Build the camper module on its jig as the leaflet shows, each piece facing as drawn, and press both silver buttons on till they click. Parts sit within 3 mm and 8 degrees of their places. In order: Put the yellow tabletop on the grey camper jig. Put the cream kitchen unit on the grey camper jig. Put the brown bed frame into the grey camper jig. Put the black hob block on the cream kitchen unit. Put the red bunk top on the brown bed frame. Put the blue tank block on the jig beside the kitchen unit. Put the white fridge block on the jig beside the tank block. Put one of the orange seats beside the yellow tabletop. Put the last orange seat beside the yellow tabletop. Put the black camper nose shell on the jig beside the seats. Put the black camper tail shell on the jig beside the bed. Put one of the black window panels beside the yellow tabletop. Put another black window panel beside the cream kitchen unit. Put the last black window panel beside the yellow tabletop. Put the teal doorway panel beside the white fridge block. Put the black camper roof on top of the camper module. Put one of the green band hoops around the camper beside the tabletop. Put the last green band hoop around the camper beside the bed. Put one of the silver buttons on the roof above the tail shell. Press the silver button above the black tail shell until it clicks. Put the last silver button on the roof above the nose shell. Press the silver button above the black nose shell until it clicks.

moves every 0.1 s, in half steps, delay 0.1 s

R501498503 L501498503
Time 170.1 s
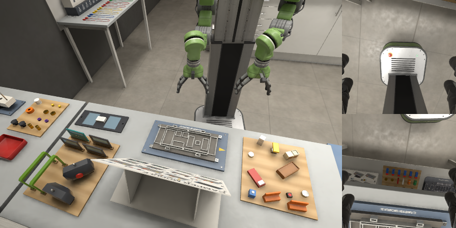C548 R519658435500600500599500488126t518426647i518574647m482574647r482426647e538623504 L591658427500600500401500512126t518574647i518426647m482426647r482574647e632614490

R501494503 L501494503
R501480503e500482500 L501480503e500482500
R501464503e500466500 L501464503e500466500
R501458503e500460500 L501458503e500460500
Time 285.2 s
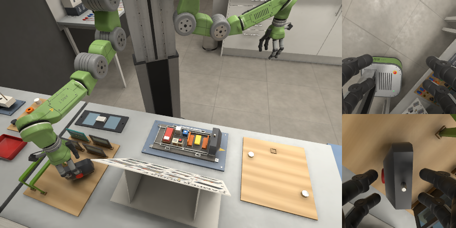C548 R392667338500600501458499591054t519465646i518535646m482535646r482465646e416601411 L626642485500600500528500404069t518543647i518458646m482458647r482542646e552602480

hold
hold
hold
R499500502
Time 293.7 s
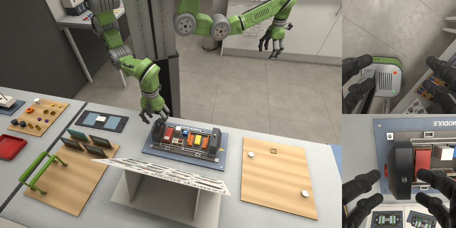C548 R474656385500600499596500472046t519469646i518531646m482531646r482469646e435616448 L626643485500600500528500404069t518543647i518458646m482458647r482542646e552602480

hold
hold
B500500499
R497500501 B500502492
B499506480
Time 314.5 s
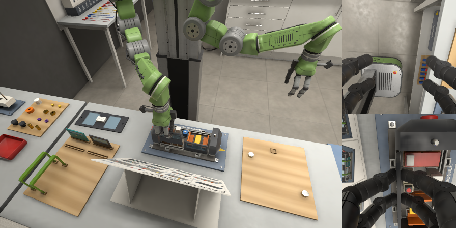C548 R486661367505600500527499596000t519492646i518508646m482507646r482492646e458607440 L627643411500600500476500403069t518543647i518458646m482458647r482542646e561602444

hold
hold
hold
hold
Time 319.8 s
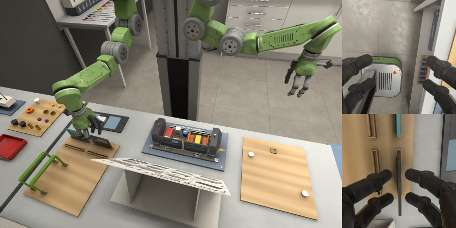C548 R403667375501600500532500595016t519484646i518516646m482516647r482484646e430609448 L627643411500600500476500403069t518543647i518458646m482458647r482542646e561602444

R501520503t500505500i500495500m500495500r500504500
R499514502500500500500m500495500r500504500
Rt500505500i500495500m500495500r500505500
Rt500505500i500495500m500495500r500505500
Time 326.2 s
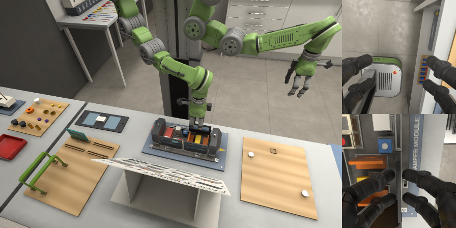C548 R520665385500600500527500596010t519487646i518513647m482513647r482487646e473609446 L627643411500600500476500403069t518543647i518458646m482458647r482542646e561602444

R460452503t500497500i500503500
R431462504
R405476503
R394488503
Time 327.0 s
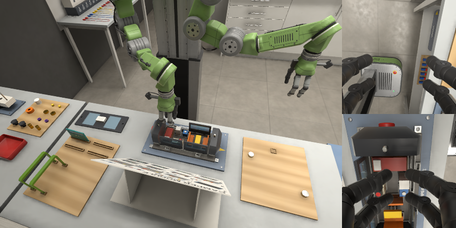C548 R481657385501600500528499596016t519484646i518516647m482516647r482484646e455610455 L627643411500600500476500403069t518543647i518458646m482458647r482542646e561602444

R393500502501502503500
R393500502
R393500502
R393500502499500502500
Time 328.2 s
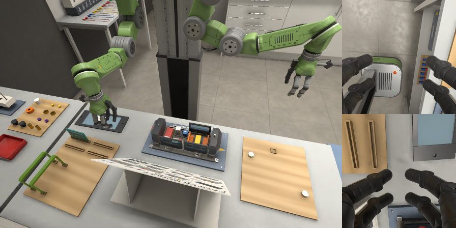C548 R412657386501600500530500595016t519484646i518516647m482516647r482484646e436608458 L627643411500600500476500403069t518543647i518458646m482458647r482542646e561602444

R394498503
R394498503499502502500
R394500503
R397504502
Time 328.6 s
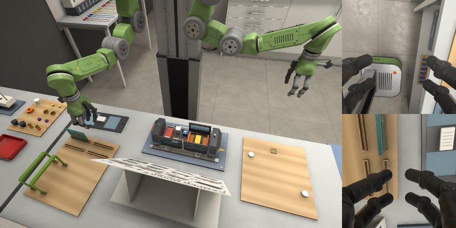C548 R389657386501600500531500595016t519484646i518516647m482516647r482484646e427606453 L627643411500600499476500403069t518543647i518458646m482458647r482542646e561602444

R399510503
R412522502499502502500
R429532503
R461532501
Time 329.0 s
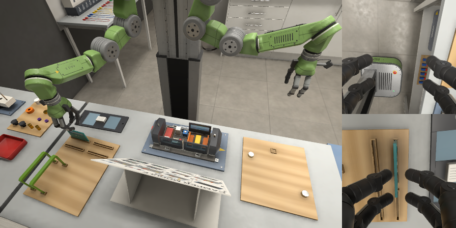C548 R373662386501600501532499595016t519484646i518516647m482516647r482484646e418605448 L627642411500600499476500403069t518543647i518458646m482458647r482542646e561602444

R487526501
R501514503
hold
hold
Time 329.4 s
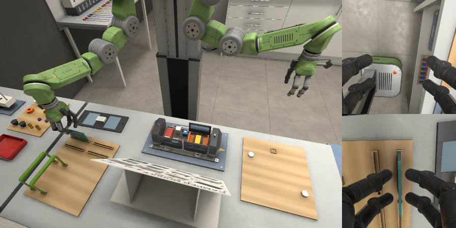C548 R371665386500600500532500595016t519484646i518516647m482516647r482484646e417606448 L627643411500600500476500403069t518543647i518458646m482458647r482542646e561602444

hold
R502506501
R504512502
R504518502
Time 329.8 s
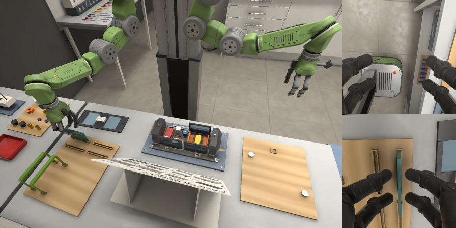C548 R372667386500600500532500595016t519484646i518516647m482516647r482484646e417607448 L627643411500600500476500403069t518543647i518458646m482458647r482542646e561602444

R501522503t500503500i500497500m500497500r500502500
R501520503t500505500i500495500m500495500r500504500
R499514502i500495500m500495500r500504500
R499508502t500505500i500495500m500494500r500505500
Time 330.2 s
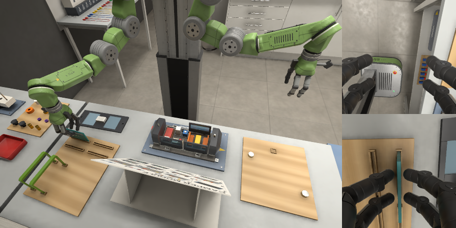C548 R372671386500600500532500595008t519488646i518512647m482512647r482487646e417608448 L627643411500600500476500403069t518543647i518458646m482458647r482542646e561602444

Rt500505500i500495500m500494500r500505500e501486503
Rt500505500i500495500m500494500r500505500e501486503
Rt500499500i500499500m500499500r500505500
Rt500504498i500494497m500494497r500504498
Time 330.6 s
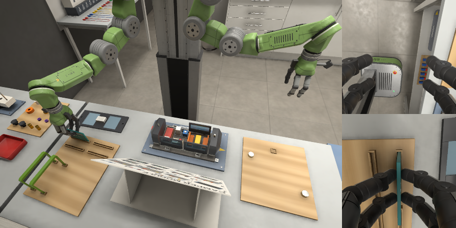C548 R372671386500600500532500595003t519491647i518510648m482509648r482490647e417607448 L627643411500600500476500403069t518543647i518458646m482458647r482542646e561602444

R501500503t500509495i500487493m500486493r500511494
Rt500514493i500481490m500479489r500518490
Rt500514493i500481490r500519490
R501498503
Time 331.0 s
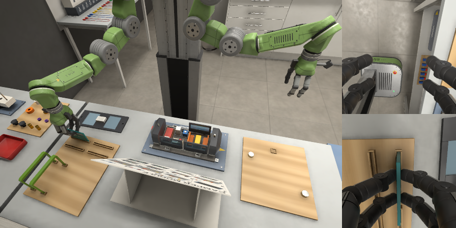C548 R372672386500600500532500595000t519492646i518508646m482507646r482492646e418607448 L627643411500600500476500403069t518543647i518458646m482458647r482542646e561602444

Rr500518491
hold
hold
R499488502
R499474502
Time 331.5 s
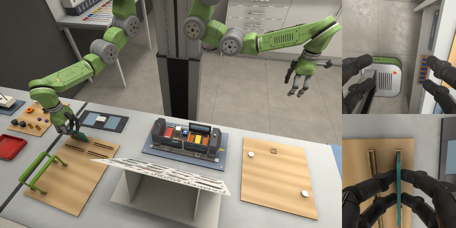C548 R372671386500600500532500595000t519492646i518508646m482507646r482492646e418607448 L627643411500600500476500403069t518543647i518458646m482458647r482542646e561602444

R499452502
R499432502
R501412503
R504400502500500500500
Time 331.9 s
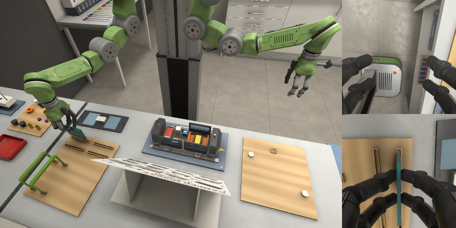C548 R372660386500600500532500595000t519492646i518508646m482507646r482492646e418602448 L627642411500600500476500403069t518543647i518458646m482458647r482542646e561602444

R514402502
R531412504
R562446507501500498500
R592480508
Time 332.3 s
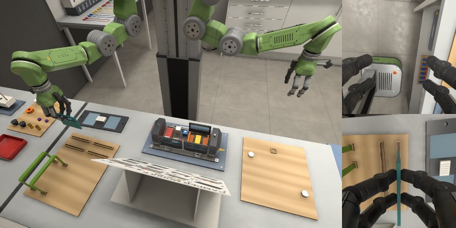C548 R377640386499600499532502595000t519492646i518508646m482507646r482492646e421595450 L627642411500600500476500403069t518543647i518458646m482458647r482542646e561602444

R607498508502498496500
R607500508
R607500508
R607500508500498496500
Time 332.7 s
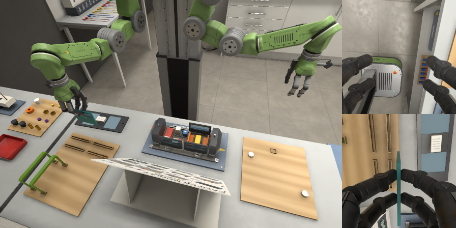C548 R400639387500600499531501595000t519492646i518508646m482507646r482492646e432598456 L627643411500600500476500403069t518543647i518458646m482458647r482542646e561602444

R607502508e536520524
R605502509e531518520
R607500508502498496500e530512517
R607498508
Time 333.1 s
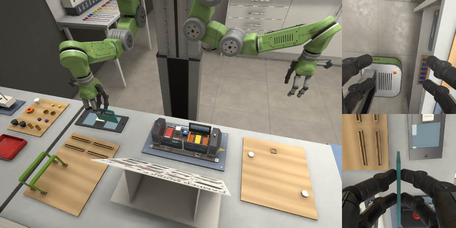C548 R422639389501600498530501595000t519492646i518508646m482507646r482492646e439601461 L627642411500600499476500403069t518543647i518458646m482458647r482542646e561603444

R606500510
R606500510500498496500
R605500509
R605500509
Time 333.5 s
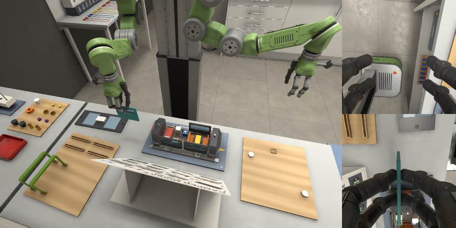C548 R446639390503600498529501596000t519492646i518508646m482507646r482492646e444603463 L627643411500600500476500403069t518543647i518458646m482458647r482542646e561603444

R605500509500500496500
R605500509500498496500
R604500507e526498489
R605500508500498496500e529492488
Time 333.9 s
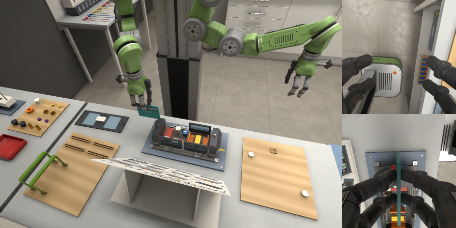C548 R469639391504600498528501596000t519492646i518508646m482507646r482492646e450604462 L627643411500600500476500403069t518543647i518458646m482458647r482542646e561602444

R605502509e530494486
R598510509e530500486
R567542506
R533578505
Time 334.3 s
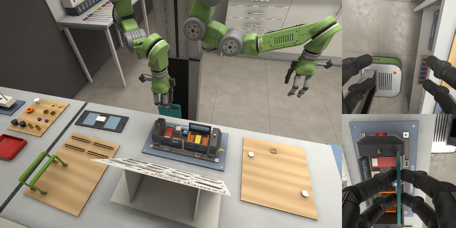C548 R491641392505600498527500596000t519492646i518508646m482507646r482492646e456605459 L627643411500600499476500403069t518543647i518458646m482458647r482542646e561602444

R510590502
R499582502
R497560503
R497536503
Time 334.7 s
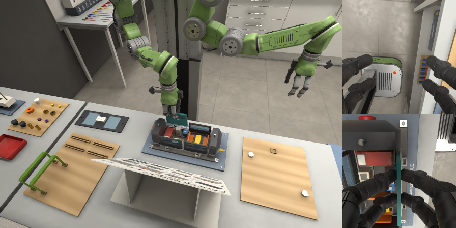C548 R493661392505600499527500596000t519492646i518508646m482507646r482492646e455614460 L627643411500600500476500403069t518543647i518458646m482458647r482542646e561602444

R499516502
hold
R498500504498500499500
hold
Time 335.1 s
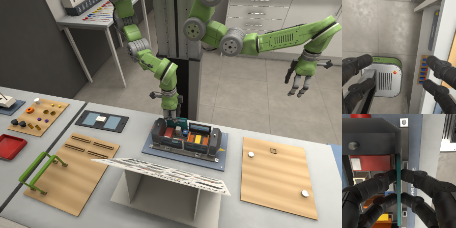C548 R493663392506600498527500596000t519492646i518508646m482507646r482492646e455615461 L627643411500600500476500403069t518543647i518458646m482458647r482542646e561602444

hold
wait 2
R497498501
hold
R497498501
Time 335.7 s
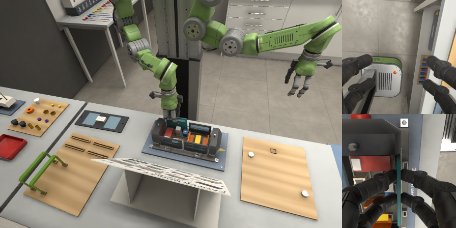C548 R493663392506600498527501596000t519492646i518508646m482507646r482492646e455616461 L627643411500600500476500403069t518543647i518458646m482458647r482542646e561602444

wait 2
R498500504501498498500
R498504504
R498508504503498499500
R499510502
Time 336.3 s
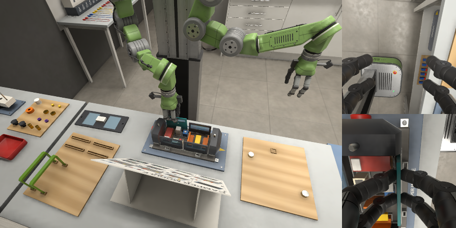C548 R493664393506600499526500596000t519492646i518508646m482507646r482492646e455616461 L627643411500600500476500403069t518543647i518458646m482458647r482542646e561602444

R497508503
R494506504
R498508504499500502500
R502508501500500506500
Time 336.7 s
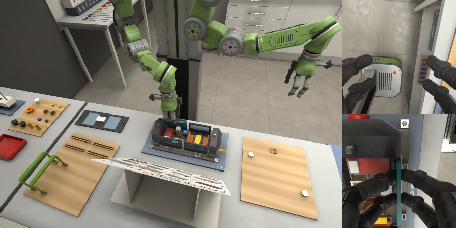C548 R492665393506600499526499597000t519492646i518508646m482507646r482492646e455616461 L627643411500600500476500403069t518543647i518458646m482458647r482542646e561602444

R504510500501500509500
R506508500503500508500
R504504502502500505500
hold
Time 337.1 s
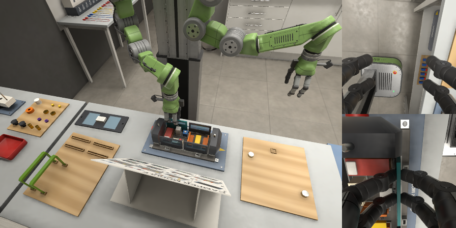C548 R494668392501600501526499597000t519492646i518508646m482507646r482492646e457616459 L627643411500600500476500403069t518543647i518458646m482458647r482542646e561602444

hold
hold
R499500502t500507497i500491496m500490495r500510495
R499502502t500501500i500499500m500499500r500501500
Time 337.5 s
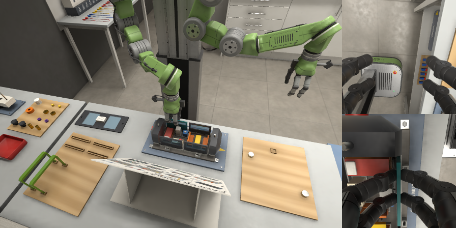C548 R494668392500600501526499597000t519492646i518508646m482507646r482491646e457616459 L627643411500600499476500403069t518543647i518458646m482458647r482542646e561602444

Rt500499500i500501500m500501500r500499500
Rt500498500i500501500m500501500r500498500
Rt500498499i500502499m500502499
R498498504t500497500i500502500m500502500r500498500
R499486502i500503500m500503500r500497500
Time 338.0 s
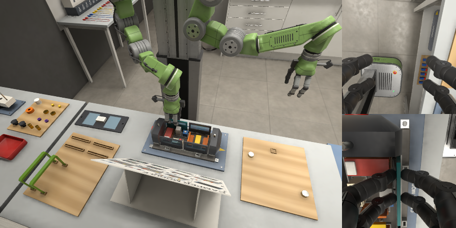C548 R494668392500600501526499597005t519489646i518510646m482510646r482489646e457616459 L627643411500600500476500403069t518543647i518458646m482458647r482542646e561602444

R497472501t500498500i500503500m500504500r500497500
R488452497t500493500i500508500m500509500r500492500
R474442494t500487500i500513500m500514500r500487500
R447452482t500484500i500516500m500516500r500485500
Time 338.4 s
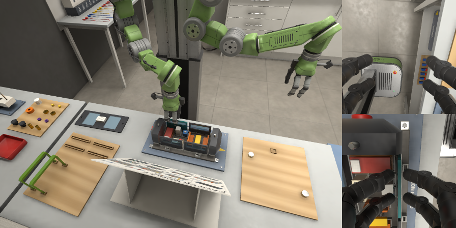C548 R491659391501600500526499597021t519481646i518518646m482519647r482481646e456612458 L627643411500600500476500403069t518543647i518458646m482458647r482542646e561602444

R418468468
R403486461
R402496461
R402498461
